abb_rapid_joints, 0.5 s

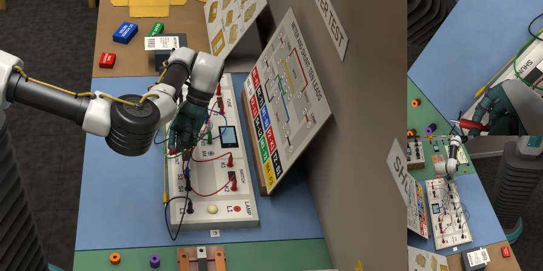R joints -8 76 92 87 -113 -22, 184 -553 162, -89 -15 -44, 32 48 -82, 1, tips 17 35 106, 19 56 108, 7 45 63, -10 43 56, -22 42 51. Torso joints 462. Base. Camera -709 -829 1131, 70 17 -69, 26 -96 3
MoveAbsJ [-8.4,76.0,92.1,87.1,-112.8,-22.3], vmax, fine, tool0;
g_MoveTo 0.9;
Set_thumb [17.2,34.7,105.9];
Set_index [19.4,55.9,107.8];
Set_middle [6.6,45.4,62.9];
Set_ring [-10.5,43.0,56.2];
Set_little [-22.2,42.0,50.8];
Set_torso [461.9];
Set_base [0.0,0.0,0.0];

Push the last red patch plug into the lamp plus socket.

MoveAbsJ [-6.4,74.5,88.1,76.7,-112.5,-7.6], vmax, fine, tool0;
g_MoveTo 0.0;
Set_thumb [18.5,43.0,101.9];
Set_index [20.6,47.7,103.3];
Set_middle [6.7,45.4,62.8];
Set_ring [-10.2,42.3,56.5];
Set_little [-21.8,42.1,50.6];
